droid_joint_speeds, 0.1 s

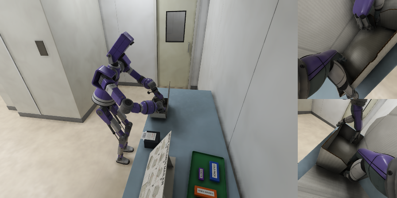R joints 80 38 -82 77 102 -48 -57, 504 -97 16, 0 2 -100, 15 99 2, 0, tips 16 41 122, 20 53 124, 5 54 124, -12 55 121. L joints 53 25 -51 109 19 -100 39, 442 98 45, -22 25 -94, -96 13 26, 96, tips 15 12 122, 21 -106 124, 4 -106 125, -13 -107 122. Torso joints 476. Base. Camera 675 -1299 995, -19 82 -54, 98 20 -4

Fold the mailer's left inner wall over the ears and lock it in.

[0.00, 0.02, 0.00, 0.03, -0.01, 0.01, 0.01, 1.00, 0.000, 0.000, 0.000, 0.000, 0.000, 0.000, 0.000, 0.000, 0.000, 0.000, 0.000, 0.000, 0.29, -0.13, 0.08, -0.26, 0.45, -0.30, -0.40, 0.00, 0.000, 0.000, 0.000, 0.000, 0.000, 0.000, 0.000, 0.000, 0.000, 0.000, 0.000, 0.000, 0.000, 0.000, 0.000, 0.00]
